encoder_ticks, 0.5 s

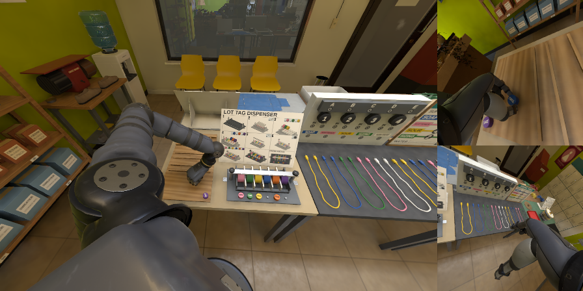R joints 110 54 -73 103 -99 96 -133, 532 -255 505, 0 0 -100, 100 0 0, 96, tips 15 -12 123, 21 106 124, 4 106 125, -13 107 122, -28 104 102. L joints 66 68 -106 103 83 -90 -162, 300 420 25, 0 0 -100, 94 -33 0, 11, tips 15 -29 124, 15 -66 125, 6 -44 72, -10 -40 64, -21 -39 58. Torso joints 765. Base. Head 46 45. Camera 107 58 678, 49 50 -71, 72 -70 0
3303,2665,1219,3218,926,3135,532,96,15,-12,123,21,106,124,4,106,125,-13,107,122,-28,104,102,2800,2827,837,3216,2998,1025,209,11,15,-29,124,15,-66,125,6,-44,72,-10,-40,64,-21,-39,58,765,0,0,2048,2571,2565

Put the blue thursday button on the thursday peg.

3302,2665,1219,3217,925,3134,531,96,15,-12,123,21,106,124,4,106,125,-13,107,122,-28,104,102,2900,2882,863,3303,3069,920,254,0,16,-39,122,16,-57,122,6,-44,66,-10,-40,59,-21,-40,54,765,0,0,2048,2569,2565
